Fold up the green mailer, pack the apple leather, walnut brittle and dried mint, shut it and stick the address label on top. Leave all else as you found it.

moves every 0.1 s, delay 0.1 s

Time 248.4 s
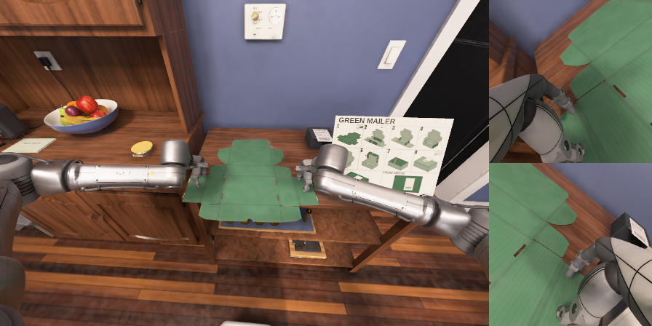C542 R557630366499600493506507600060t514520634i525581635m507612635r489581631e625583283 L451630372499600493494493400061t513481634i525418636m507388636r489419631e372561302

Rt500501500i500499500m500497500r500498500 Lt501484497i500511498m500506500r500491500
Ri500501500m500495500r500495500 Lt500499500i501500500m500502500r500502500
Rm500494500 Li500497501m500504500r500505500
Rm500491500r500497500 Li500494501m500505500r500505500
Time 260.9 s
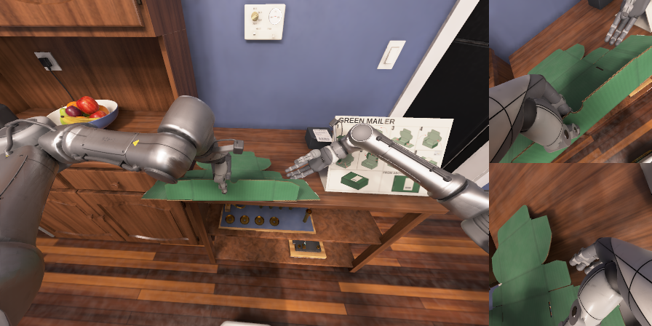C542 R542608365406516471502591542104t509490633i525612635m506613635r488613632e628578282 L483591327504596471486472405000t518454632i520440634m506442634r489444632e388550316

R499517496 Lt503469482
R500506498 Lt503469482m500506497r500501499
Lt502469483r500505498
Lt502469483r500505497
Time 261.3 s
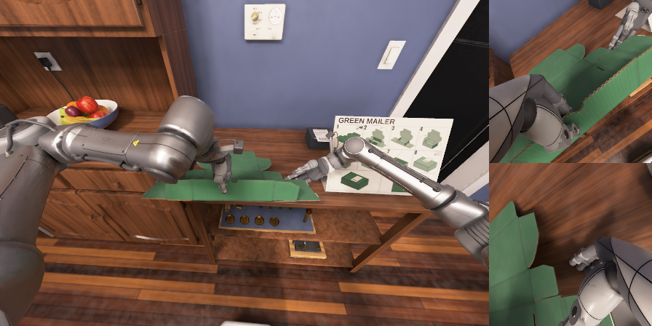C542 R542617364406516471502591542104t509490633i525612635m506613635r488613632e627583280 L483591327504596471486472405000t518454632i521440634m506442634r489442632e388550316

Lt502469483
Lt502469482r500502499
L501500493t502469482r500503499
R499499499 L501499492t502469482
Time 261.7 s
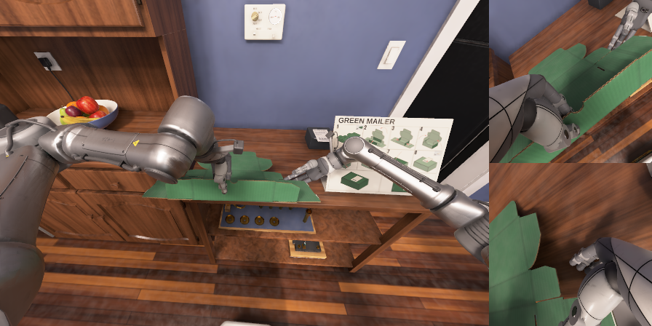C542 R542617364406516471502591542104t509490633i525612635m506613635r488613632e627583281 L483591327504596471486472405000t518454632i521440634m507442634r489444631e388550316

L501499491t502469482
Lt502469482
R500500499 Lt502469482
Lt502469482
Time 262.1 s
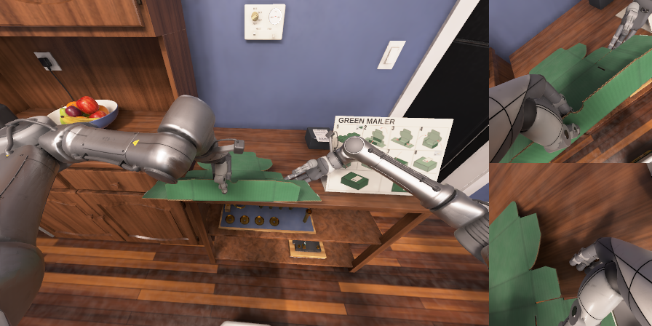C542 R542617364406516471502591542104t509490633i525612635m506613635r488613632e627583281 L483591327504596471486472405000t518454632i521440634m507442634r489444631e388549316

R499500499 Lt502469483r500502499
R487500500 Lt501469482
R471500501 Lt501469482i499522489
R460500501 Lt501469482
R457500501 Lt501469482
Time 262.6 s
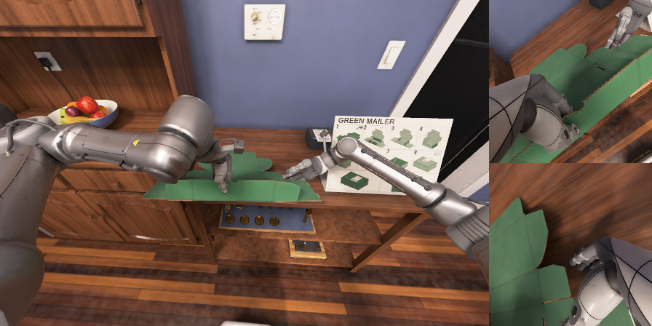C542 R534617365406516471502591542104t509490633i525612635m506613635r488613632e625584283 L483591327504596471486472405000t518454632i524440634m507442634r489444631e388549316

R457500501 Lt501468482i496520490r500503499
R458500501 Lt501468482r500505498
R475500502 L505506493501502500500t501468482
R498500505 L512515495504502500500t501469482i497521489
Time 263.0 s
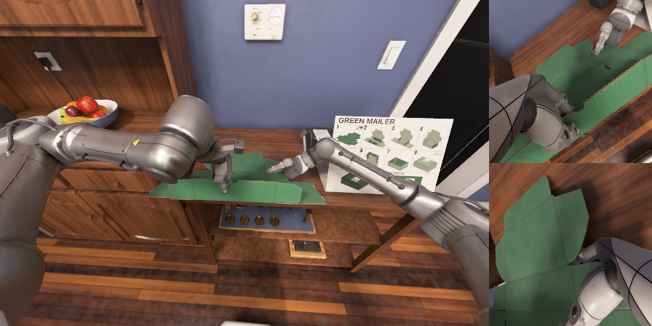C542 R517617366406516471502591542104t509490633i525612635m506613635r488613632e617586290 L483591327504596471486472405000t518454632i523441634m507441634r488443631e389549316

R515501511501502500500 L519527500507502500500t501469482
R520501517502503500500t500503501i500498501 L522535506509502499500t501468482m499507497r500503499
R518501521503504499500t501507501i500493501 L520542512510501499500t501468482
R515503522505506498500t502510501i500489501 L517545519511499499500t501469482r500502500
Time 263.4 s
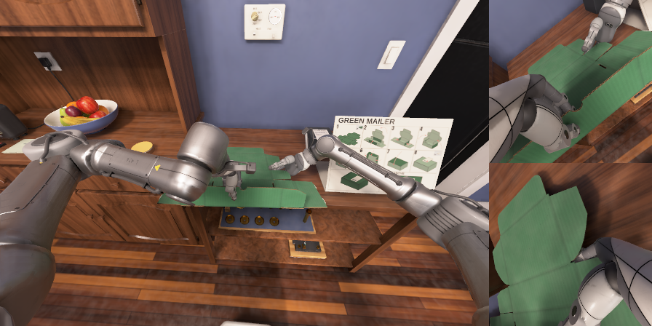C542 R523617372405517473503590543104t509491633i525612635m506613635r488613632e615586291 L490602329504598480484481403000t518454632i525440634m507442634r488444631e394558319

R510505523508509498500t502511500i500488500 L513546520512499499500t501469482r500501500e511537497
R506507522510511498500t501505500i501496500m500499500e487505508 L510546520513500499500t501469482r501500500
R501507519511513498500t499503501i501502501m500497501r500499500 L506540519512500499500t501469482r500498500
R498507516511514498500t499501501 L503532518509500499500t501469483r500499500
